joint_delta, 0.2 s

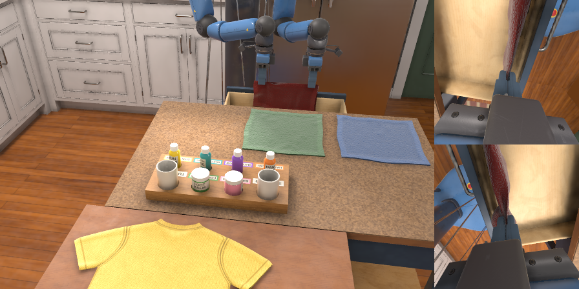R joints -56 12 97 -2 -108 -36, 328 136 831, 3 0 -100, 100 1 3, 5. L joints 27 -12 124 1 -110 -116, 325 336 831, 3 0 -100, -100 -1 -3, 4. Torso joints 668. Base. Camera 1826 209 1541, -81 -14 -57, -17 99 -1

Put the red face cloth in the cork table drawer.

R503498481501520499499 L503500477505521494501 B500500500
